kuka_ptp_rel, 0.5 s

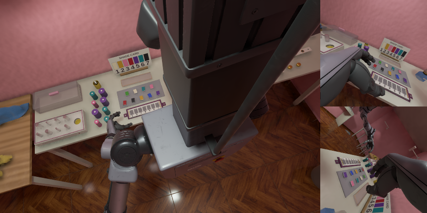R joints 33 4 89 75 -111 -89, 534 -98 189, 18 50 -85, -47 80 37, 34, tips 15 22 124, 23 71 126, 5 71 125, -11 40 66, -27 38 60. L joints -49 29 138 11 -23 76, 318 252 142, 41 -71 -57, -87 -50 0, 80, tips 15 1 124, 25 -94 126, 5 -95 125, -11 -40 66, -27 -38 60. Torso joints 443. Base. Camera -171 123 1148, 43 -7 -90, -34 -94 -9

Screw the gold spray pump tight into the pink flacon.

R: PTP_REL {A1 -0.17, A2 0.17, A3 0.20, A4 0.13, A5 -0.04, A6 0.06}
L: PTP_REL {A1 -0.05, A2 -0.59, A3 0.21, A4 0.57, A5 -0.26, A6 -0.99}
L: GRIP(80.5)
SET_base({forward -66.4, left -142.2, turn_left 10.84})
